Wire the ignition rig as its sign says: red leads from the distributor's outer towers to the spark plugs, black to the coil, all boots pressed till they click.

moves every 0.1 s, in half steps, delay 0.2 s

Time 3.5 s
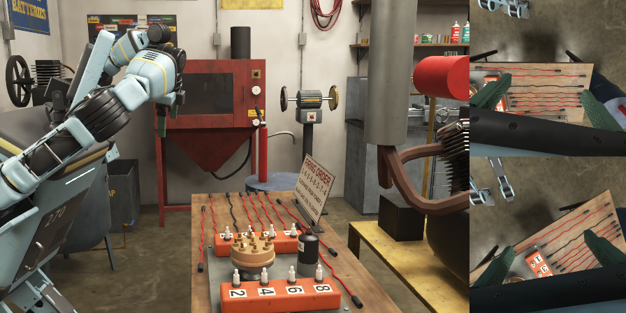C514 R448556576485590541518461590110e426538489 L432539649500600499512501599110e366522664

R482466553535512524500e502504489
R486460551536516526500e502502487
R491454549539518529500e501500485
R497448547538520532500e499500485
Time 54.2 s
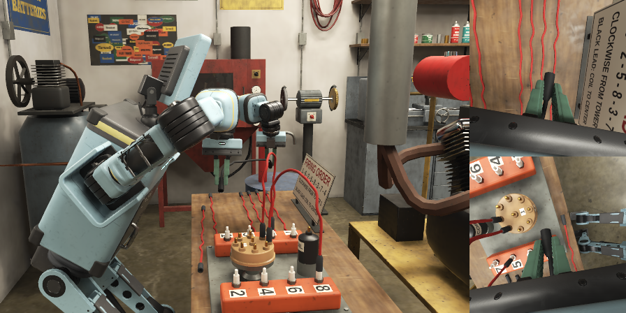C514 R491595542497599486400497499014e473545473 L535609651500599514600501493014e482556698

R497516478539498502500 L541502397461500503500e538518462
R497516478539498502500 L542504399461500503500e536522463
R497514478539496502500 L541504397460500501500e534524463
R497516478539496502500 L541504397460500501500e535530461
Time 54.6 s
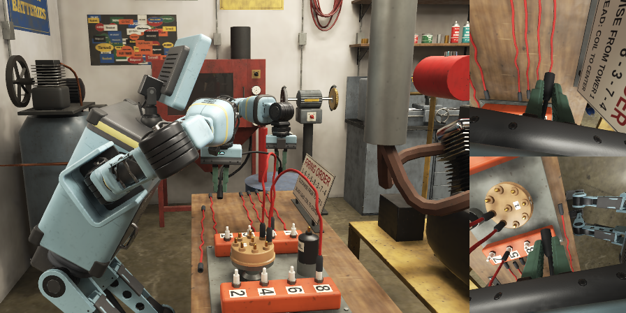C514 R490599537497599514400497496014e463557456 L544610630498599486600501493014e490559689

R497516478539498502500 L542502399461500503500e535538459
R497514478539498502500 L540504400461500503500e535540454
R502514480534498501500 L535504397465500501500e530534452
R509516484530498501500 L526502396468500500500e529528448
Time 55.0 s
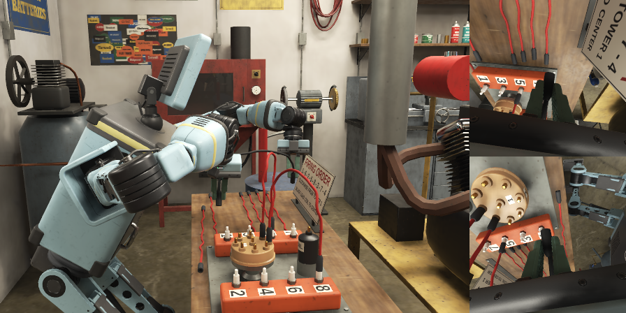C514 R490602532495591542400498493014e449570445 L553610607496591458600501493014e497566679

R521518489523498501500 L515500394475500500500
R529522492518500502500 L502504394484498501500
R536522494513500502500 L495502392487498500500
R539520495508500499500 L491500391491500499500e516506434
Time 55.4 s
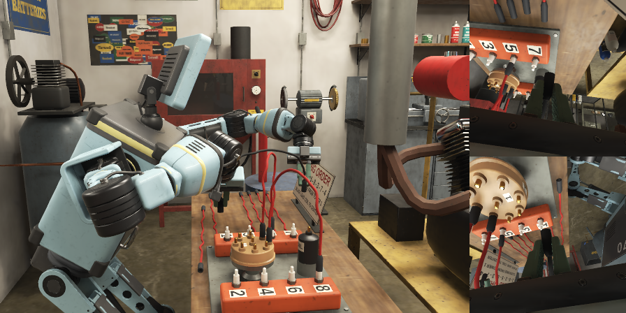C514 R493606528494580559400499491014e443577441 L557611584495580440600501492014e503572667

R542520499508500499500 L488500388492500501500e511500427
R542522499508498499500 L488500390492500501500e511504420
R541522497508498499500 L488502390492500501500e506508418
R541522497506500500500 L487504393492500501500e502510417
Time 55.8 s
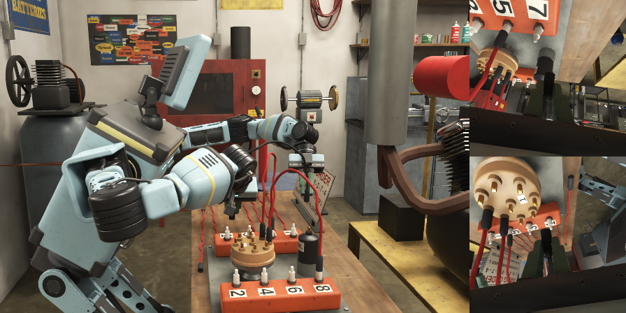C514 R501610527494576565400499491014e447579443 L555611560495576435600500492014e506573651

R539516497506500500500 L490498400491500499500
R531518498506500500500 L490504415494500500500
R523512499504500501500 L493502437496498499500
R515506499502500499500 L495500461
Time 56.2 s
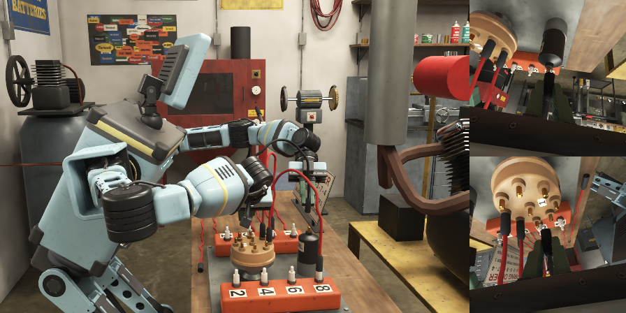C514 R510615526493572569400500490014e451580444 L552611538494572431600500492014e505576633

R507504502502500499500 L499498484498500501500
R503502501
L500500500
hold
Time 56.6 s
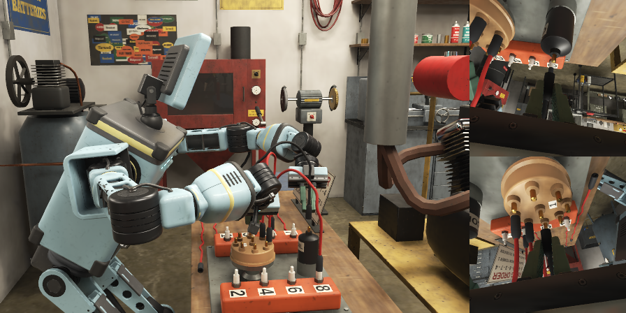C514 R513617526493571570400500490014e453581445 L551611530494571429600500492014e504577628

hold
R500510500 L503510501
R503520501 L504520501
R503524501 L504524501
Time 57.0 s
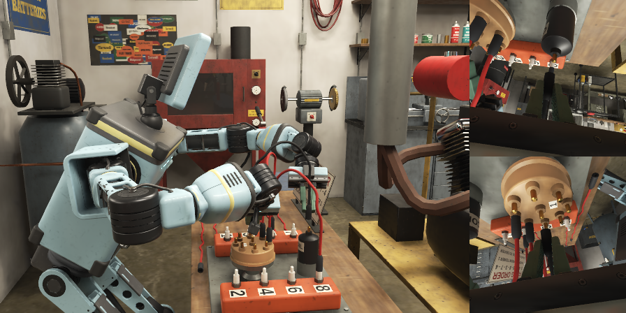C514 R513617526493571570400500490014e453581445 L551612530494571429600500492014e505577628

R502522499 L502522499
R500520500 L500520500
R500518500 L500518500
R500518500 L501520502
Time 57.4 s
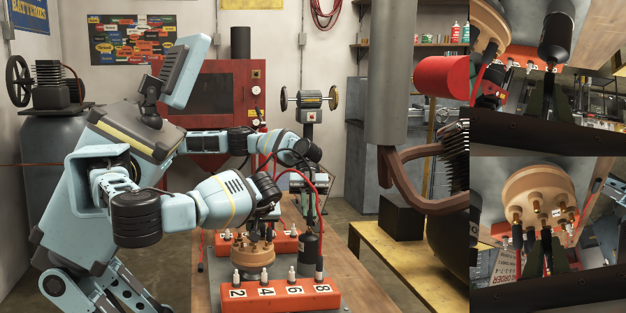C514 R513622526493571570400500490014e453583445 L552617530494571429600500492014e505580628

R500518500 L500522500
L500518500
R500510500
hold
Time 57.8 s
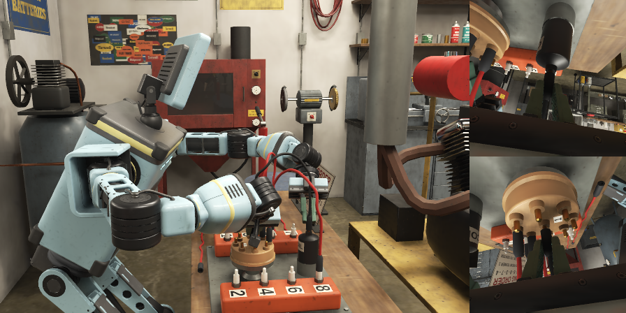C514 R513625526494570571400501490014e453584445 L552620530494570429600500492014e505582628

hold
R500522500 L502526499e499504498
R500536500e505502503 L502540499
R500544500 L502546499
R501544502 L502550499
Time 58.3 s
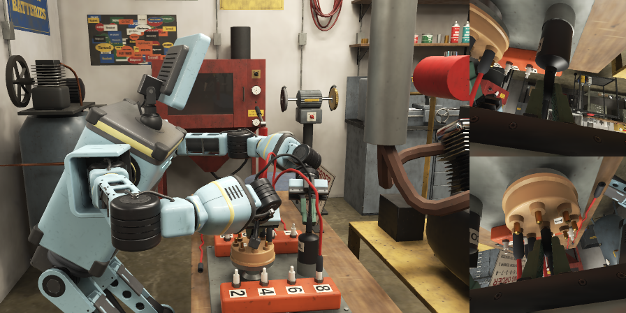C514 R513626526494570571400501490014e453584445 L552621530495569428600500492014e505583629

R500544500 L502552499
R500542500 L502548499
R500524500 L502530499
R500508500 L502510499
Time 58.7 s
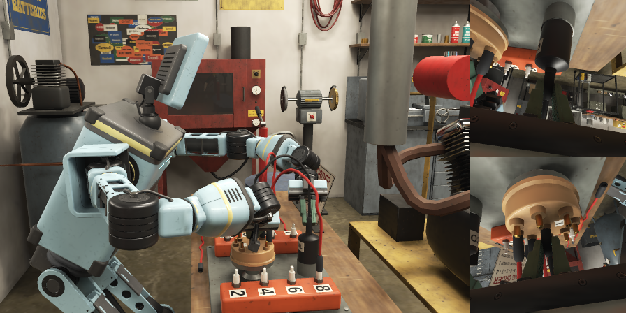C514 R513626526495569572400502491014e453584445 L552621530495568427600499493014e505584629

R500504500 L502506499
hold
L501504502
hold
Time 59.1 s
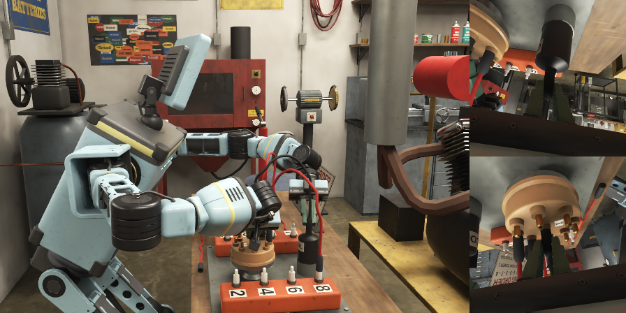C514 R513626526494570571400501490014e453584445 L552621530494570429600500492014e505583628

hold
R500500500500500500500
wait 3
R500500500500500500511 L501504502502500499511
hold
hold
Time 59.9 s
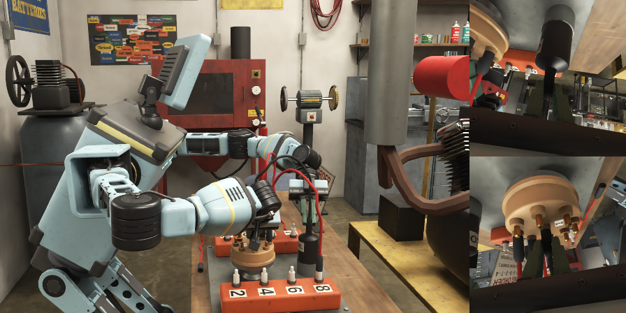C514 R513626526494570571400501490014e453584445 L552621530494570429600500492014e505582628

hold
hold
hold
hold
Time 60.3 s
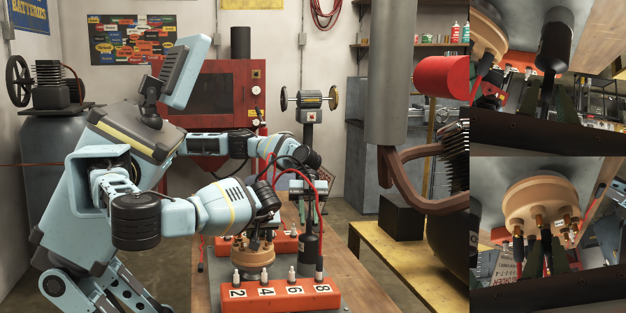C514 R513626526494570571400501490023e453584445 L552622531494571429600500492025e505582628

R501498496 L501496504
R501492491498500501500 L501490510
R500484481 L501482521
R499476473498500501500 L500474532
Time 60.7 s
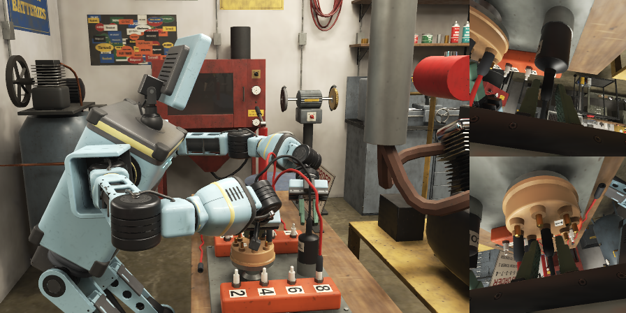C514 R513625525493570571400501490025e452584445 L552620532494571429600500492025e505582629

R491474467494500500500 L501476548504498501500
R480476465487500498500 L503482565513498500500
R466486467480500498500 L502494582519500500500e501468552
R452496470476500498500 L502508594525500500500e497464554
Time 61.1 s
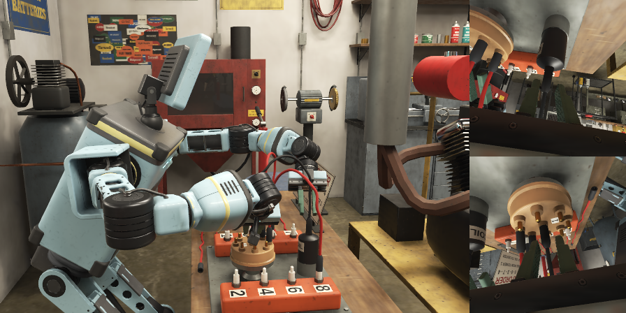C514 R511620519494574567400500490025e448582443 L553616542495574432600500493025e506578639

R444504472472500497500 L502516601530498501500
R442506473469500496500 L503520602532498502500
R446508476470500498500 L501524597530498502500
R453506480474500498500 L501518584526498502500e492478532
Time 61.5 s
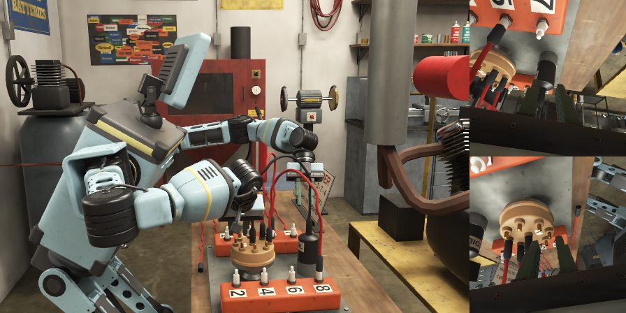C514 R500620513496586551400501491025e440580440 L553618563496586449600502495025e506571650

R465506484480498498500e482498498 L501512561519498500500
R475504489487498500500 L501506540513498500500
R488500496494500500500 L501502521508500499500
hold
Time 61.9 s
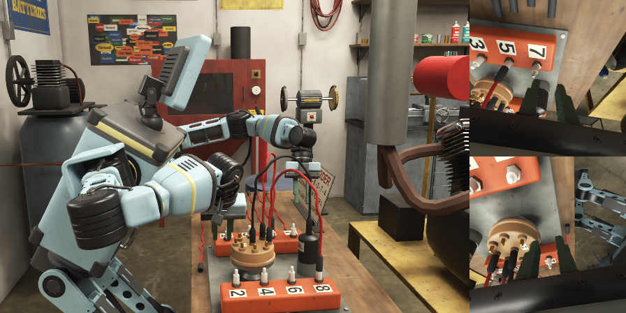C514 R492621509497593537400501490025e435580439 L554621577497592462600502497025e504567656

hold
hold
R500500500
B500502500
B499507500
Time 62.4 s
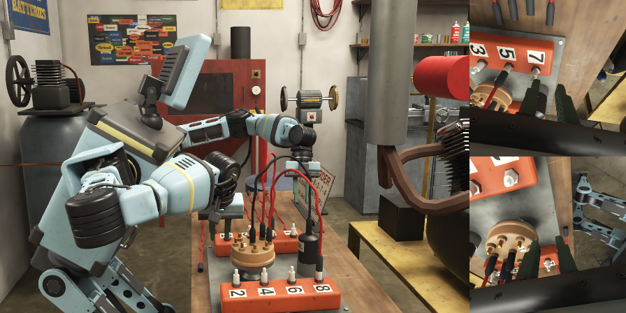C514 R491621509497593536400500491025e435580439 L554622578496593464600502496025e504567656

B498512500
B497517500
B496522500
B496527499
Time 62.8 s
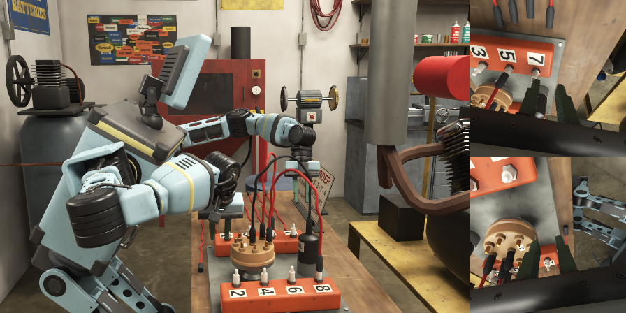C514 R491621512497593536400500491025e435580443 L553622582496593464600502496025e504567660

B496530499
B495533500
B494535500
B494536500
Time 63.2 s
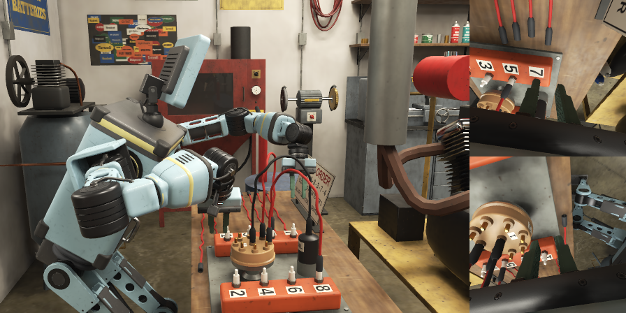C514 R489621524497593536400500491025e433580456 L552622594496593464600502496025e503567673

B494536499
B494535499
B495534500
B495532500
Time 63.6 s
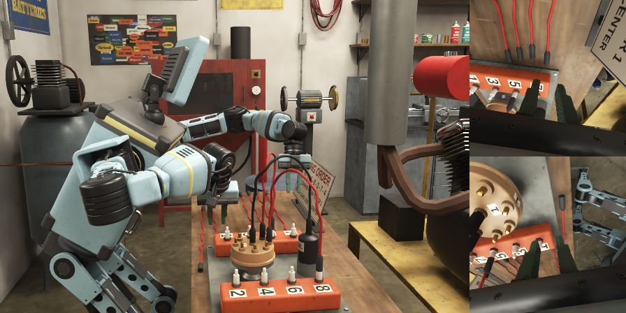C514 R487621540497593536400500491025e431580472 L550622609496593464600502496025e501567689

B496529500
B496525499
B497520499
B497516500
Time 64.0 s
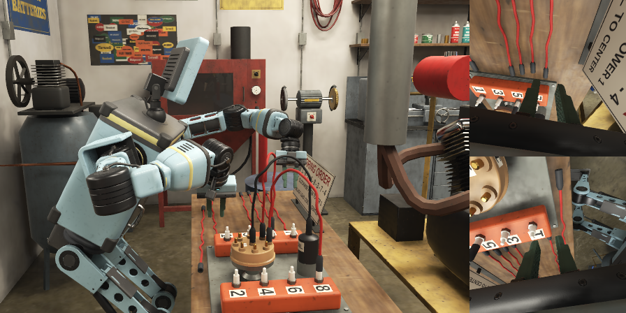C514 R486621554497593536400500491025e430580485 L549621623496593464600502496025e500567702

B498511500
B499506500
hold
hold
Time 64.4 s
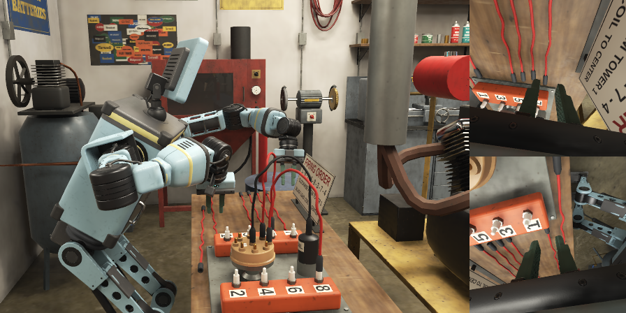C514 R485621560497593536400500491025e429580490 L548621629496593464600502496025e499567707

hold
hold
hold
hold
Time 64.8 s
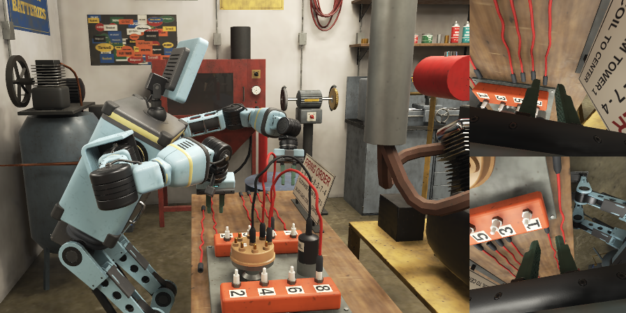C514 R485621560497593536400500491025e429580490 L548622629496593464600502496025e499567707

hold
R506504504496500499500 L494504513504500501500
R511508509489500499500 L486508528511500501500
R518514517480500498500 L477516550519498500500
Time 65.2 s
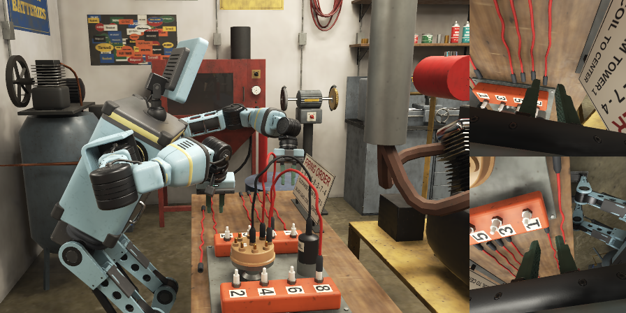C514 R486621561497594535400500491025e430580490 L548622630496594465600503496025e499567708

R527520525473500496500 L467522570527496499500
R533526529467500496500 L461526585534498501500e484470535
R537528530463500496500 L457528592537498502500e480464534
R538528532461500496500 L455530598539496502500
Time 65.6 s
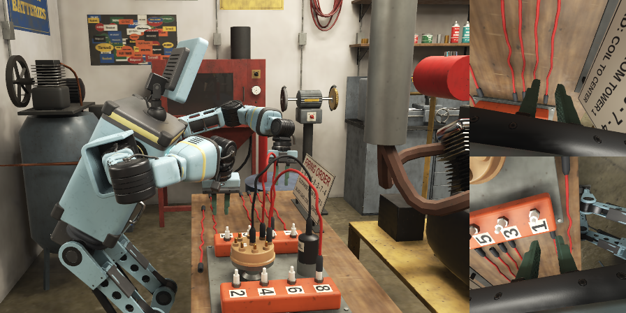C514 R491626565499599517400500491025e444576496 L541626644497599483600503498025e497562715

R538528532463500496500 L453530598538496500500
R538528532462500494500 L454530596538498500500
R536528532462498494500e585480583 L454530596539498502500e486480520
R536528532463498496500 L454530596539496502500e487482517
